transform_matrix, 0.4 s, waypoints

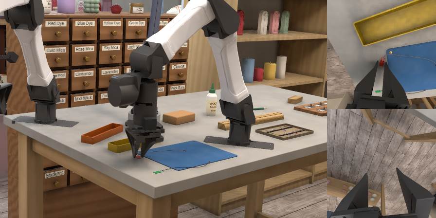R 400 -296 115, -4 0 -100, 3 100 0, 75. L 301 63 12, -1 1 -100, -53 85 1, 18. Camera 1592 392 432, -95 -20 -22, -22 98 5
right matrix: -0.999 0.031 -0.042 0.400 0.031 1.000 0.005 -0.296 0.042 0.004 -0.999 0.115; gripper: 0.075
left matrix: -0.847 -0.531 -0.005 0.301 -0.531 0.847 0.007 0.063 0.001 0.009 -1.000 0.012; gripper: 0.018

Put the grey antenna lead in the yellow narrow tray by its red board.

left matrix: -0.847 -0.532 0.000 0.303 -0.532 0.847 0.000 0.061 0.000 0.000 -1.000 0.012; gripper: 0.009
